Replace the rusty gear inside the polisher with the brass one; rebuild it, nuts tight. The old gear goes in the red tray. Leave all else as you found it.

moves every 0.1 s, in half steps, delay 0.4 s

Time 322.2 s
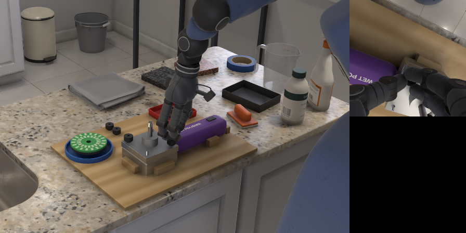C529 R509697586486599501452494412000t500488675i515504671m485514677e615577629

R499510494486600502500e498524516
R499510496486602500500m500497499e496524516
R499510496486600500500t500501500i500508505e494524513
R499504496490584501500e499518510
R501492496496546501500i500508505
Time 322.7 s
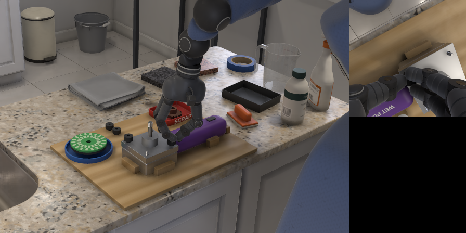C529 R510697585486599501401486494000t500487675i515505672m485514677e615582632

R502486498502496500500i500508504m500498500
R502488498508446499500t500500501e508490497
R502492498512414498500t500495502i500503502m500503501e507486493
R500496498514404498500i500502501e505488495
R500498498514402500500
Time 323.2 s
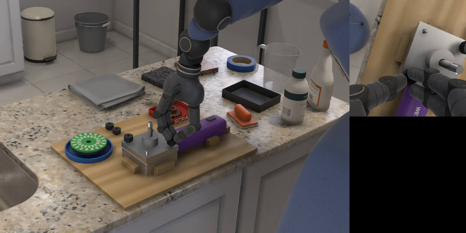C529 R510697585486599501417487554002t500488675i515511676m485513677e615584634

R500498500514400500500e507488495
R500498500514400498500
R498496498514402498500e501486490
R496498497514402500500
R498498500514402500500e505488493
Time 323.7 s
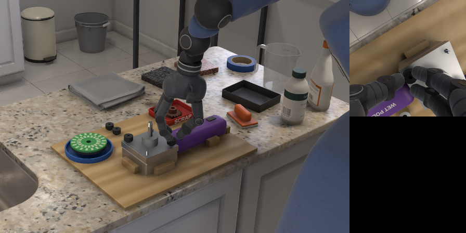C529 R510695585486599501402486488009t500484677i515515678m485515678e616581632

R498498500514402500500
R498496498514402500500e502484488
R497498495514402500500
R497496495516402500500
R497498495516400500500e497486490
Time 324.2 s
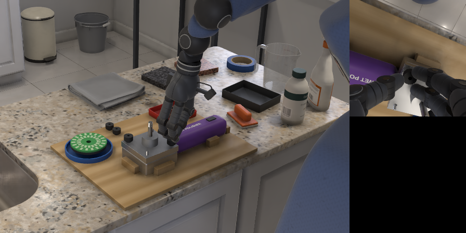C529 R510695586486599501456495410009t500483677i515515678m485515678e616577629

R499498496514400498500
R499498496514402498500e500484488
R499498496514402500500
R499496496514402500500e502486488
R499496496514402500500
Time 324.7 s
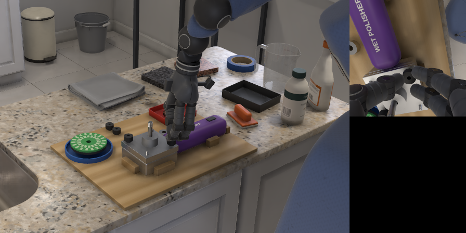C529 R509695586486599501542507410009t500483677i515515678m485515678e616573626

R499498494514402500500e498484486
R501500494514402500500
R499498494516400500500
R501498494516402500500e500484486
R501498494514402498500
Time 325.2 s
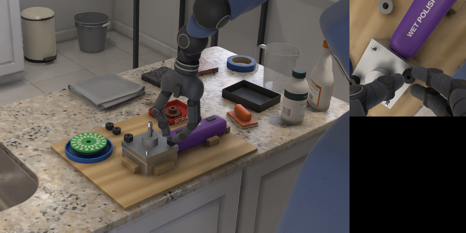C529 R509695585486599501596514477009t500483677i515515678m485515678e615568622

R501496494512410498500e502486486
R501498496508444499500
hold
R500498498
R500498498500500500500
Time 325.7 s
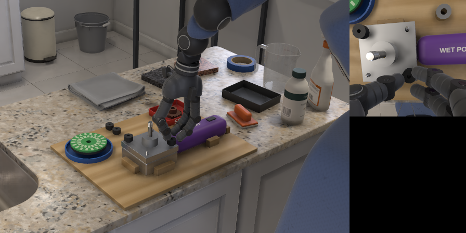C529 R509695585486599501578510562009t500483677i515515678m485515678e615563618

hold
hold
R497510495
R494520497500506500500
R496518497494540501500e490518515
R498508498490576501500e499520520
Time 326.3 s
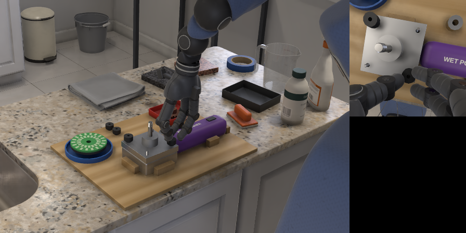C529 R509695585486599501567508574009t500483677i515515678m485515678e615562617

R498506500486596502500e499526524
R498506500486602502500
R500506500484602500500i500501502e501526522
R500506500484602500500i500502502
R500506500486600500500
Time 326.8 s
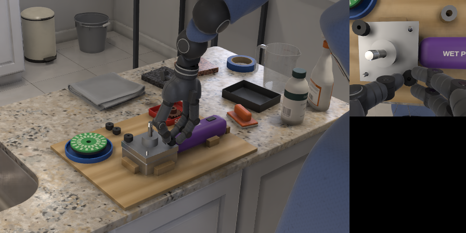C529 R508698585486599501584511553010t500483677i515515677m485515678e613564618

R500506500486598500500i500502502e501524520
R502500500488584500500t500501500
R504488499494550501500
R505480497i500499500
R505482497
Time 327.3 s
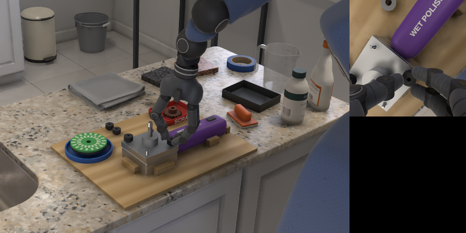C529 R508698585486599501596514474010t500482677i515515678m485516678e614570623

Ri500499499
Ri500499499
hold
R498498498499500496500t500494500i500506499m500506500
R494498497499500490500t500493500i500507500m500507500
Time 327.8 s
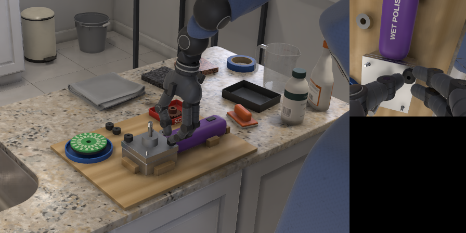C529 R509695586486599501573512433010t500483677i515517679m485516678e616570624

R492498497498500484500
R490502497499500480500
R492506499498500482500
R496510497t500499500
R500512498e488504500
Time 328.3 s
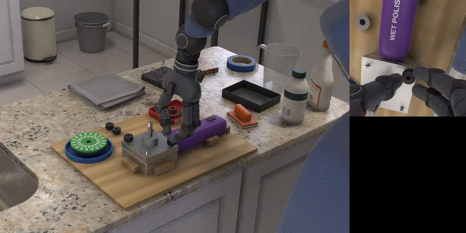C529 R509695586489599501573509433017t500479677i515519678m485519678e613570623

R503514496
R501512496
hold
hold
hold
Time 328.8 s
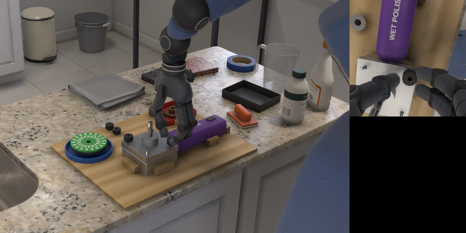C529 R508698586500600499574499433024t500476677i515522678m485523678e605569620

Rt500503500i500497500m500497500
Rt500505500i500494500m500495500
Rt500505500m500495500
Rt500505500i500494500m500495500
Rt500501500i500499500m500495500
Rt500501499i500498499m500499499
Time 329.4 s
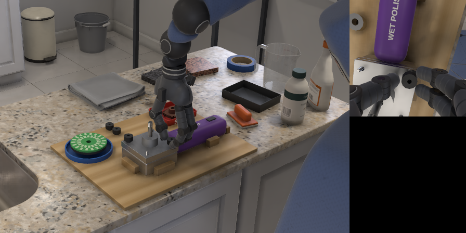C529 R508699586500600500574500433023t500476677i515522678m485522678e604570621

Rt500510496i500492496m500493497
Rt500520491i500484493m500486494
R498498498500502500500t500526488i500480491m500482492
R500498498502520500500t500523489i500482493m500483493
R502496498502542500500t500519491i500485494m500486494
R502496498500554500500t500518492e503512510
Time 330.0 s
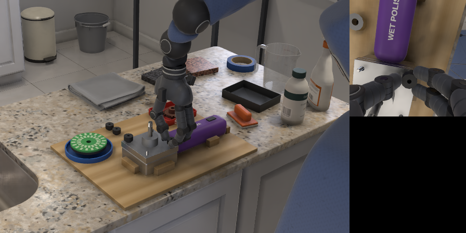C529 R508699586500600500574500433014t500480677i515517678m485517678e604570621

R502496498500558500500t500520491i500484494m500485494
R503496496500560500500t500523489i500482493m500482493
R503496496500558500500t500525488i500480492m500480492
R503496496500558500500t500527486i500479491m500480491e501514510
R503496496500558498500
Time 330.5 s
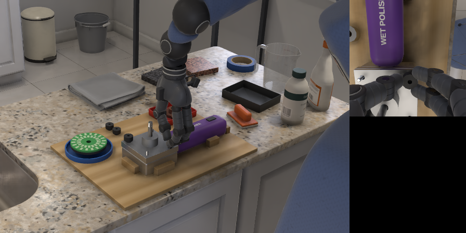C529 R508700586500600500555500417011t500483676i515516677m485516677e604571622

R503496496500558500500
R503496496500558500500e501512508
R503496496500560500500
R501496496500560498500
R501496496500558500500
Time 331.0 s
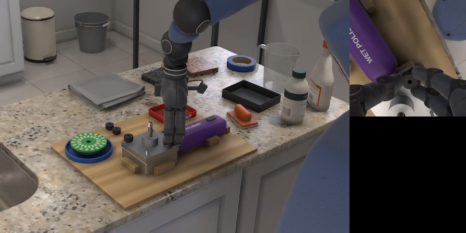C529 R508700586500600500511500401010t500483676i515515677m485516677e604575625

R501496496500556500500e501512508
R501496496500540500500
R501496496
hold
hold
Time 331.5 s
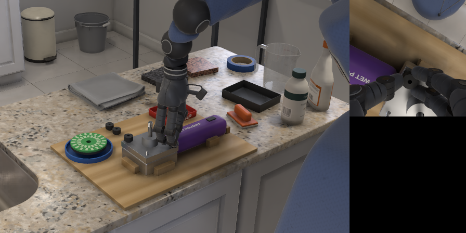C529 R508700586500600500454500411010t500483676i515515677m485516677e604578627

R501496496500496500500t500516493i500487495m500487495
R501496496502492500500t500503499i500498499m500498499
R501496496502488500500t500499500i500501500m500501500
R501496496500482498500t500498500i500502500m500502500
R498496498500454498500t500497500i500503500m500503500
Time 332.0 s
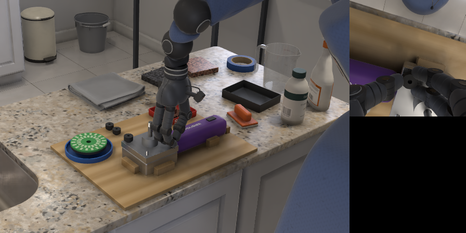C529 R509700586500600500440500420010t500483676i515515677m485516677e605579628

R498496498500424500500i500503500m500503500e499486490
R498498498500408502500t500498500m500503500
R499498496500406500500i500503500e500482488
R496498497502406500500
R494496497502406500500e498482486
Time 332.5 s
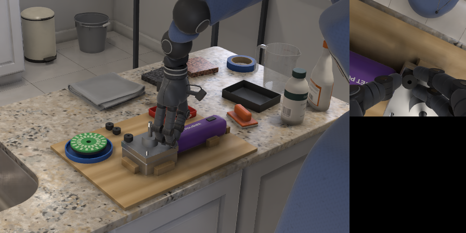C529 R509699586500600500451500413015t500480676i515518678m485518678e604578627

R497498495500406500500t500499500m500501500
R501498496500410500500e500484486
R499498496500442500500t500499500
R501496496t500499500i500501500
hold
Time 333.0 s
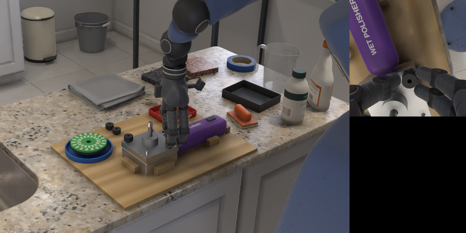C529 R508699586500600500531500405021t500478676i515521678m485521678e604572623

R500498498500500502500
hold
hold
Rt500504500i500496500m500497500
Rt500505500i500495500m500496500
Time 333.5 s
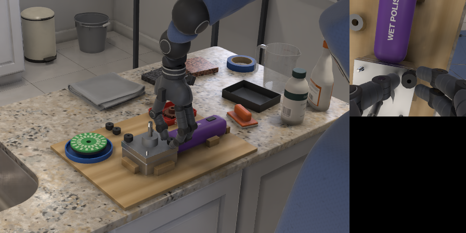C529 R508699586501600500574500432023t500476676i515522678m485522678e603570620

Rm500496500
Rt500500501i500495500m500496500
Rt500499500i500499500m500496500
Rt500505498i500496499m500497499
Rt500517493i500489495m500490496
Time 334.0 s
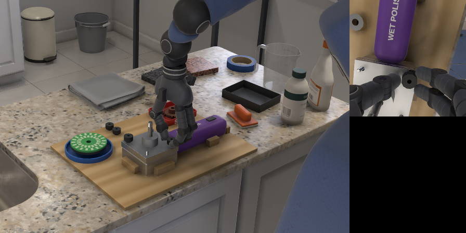C529 R508699586500600500574500432021t500478676i515521678m485521678e604570621

Rt500527488i500481492m500483493
R501498496500504500500t500529486i500479491m500480491
R501496496500524498500i500479491m500480491
R503496496500544498500
R503496496500556500500e501512510
R503496496500560500500m500481492
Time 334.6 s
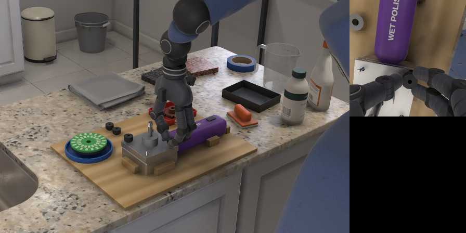C529 R507700586500600500573500432012t500482676i515517678m485517677e604570621

R501496496500560500500
R501496496500560500500
R501496496500560500500i500484493e501512508
R501496494500558500500
R499496494502546500500m500479491
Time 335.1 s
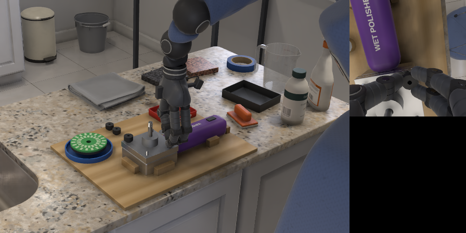C529 R508700586500600500540500408009t500483676i515514677m485516677e604572623

R500498498500494500500
hold
hold
hold
hold
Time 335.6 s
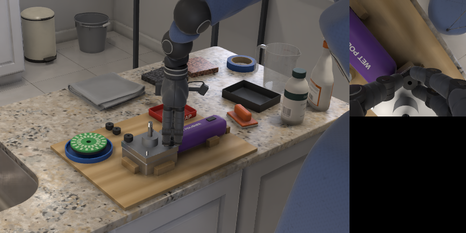C529 R508700586500600500498500400009t500483676i515512677m485517677e604575625

R499496496500498500500t500521490i500487495m500483493
Rt500508497i500495498m500493498
R499496496502498500500t500499500i500501500m500501500
R499492496t500498500i500502500m500502500
R499478496t500497500i500503500m500503500e507488493
R500464498t500497500i500504500m500504500e514482490
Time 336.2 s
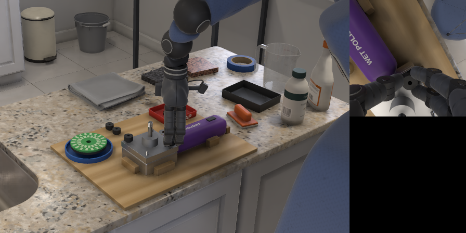C529 R508700586500600499509499400009t500483676i515513677m485517677e605575625

R500470498t500495500i500507500m500505500
R501488496m500503500
Rm500502500
Rt500498500
R500494498500498500500
